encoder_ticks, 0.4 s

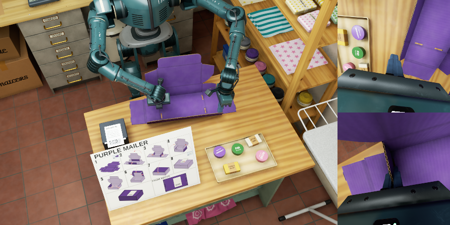R joints 89 16 -115 76 116 -73 -118, 438 -60 898, -34 7 -94, 19 98 1, 3. L joints 97 28 -111 62 108 -66 -69, 622 192 996, 15 -15 -98, -98 13 -17, 0. Torso joints 453. Base. Camera 1464 -265 2442, -52 13 -84, 29 96 -3
3065,2232,734,2915,3369,1215,711,3,3155,2369,786,2752,3275,1295,1268,0,453,0,0,2048

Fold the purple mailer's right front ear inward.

3057,2230,727,2917,3357,1231,714,0,3112,2334,796,2687,3271,1308,1235,0,452,0,0,2048
